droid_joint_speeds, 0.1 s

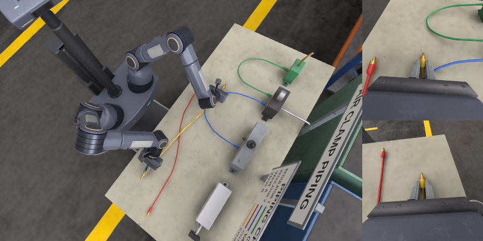R joints -8 46 9 108 109 -82 156, 428 -261 15, -1 -75 -67, -100 1 0, 13. L joints -1 48 -1 93 105 -76 140, 506 359 16, -2 77 -64, 100 3 0, 12. Torso joints 473. Base. Camera 715 -163 1062, -27 21 -94, 81 58 -10

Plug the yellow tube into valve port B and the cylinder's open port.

[-0.05, -0.27, 0.06, 0.01, 0.13, -0.15, -0.22, 1.00, -0.07, -0.24, 0.04, 0.02, 0.10, -0.13, -0.19, 1.00, 0.001, 0.000, 0.000, 0.00]
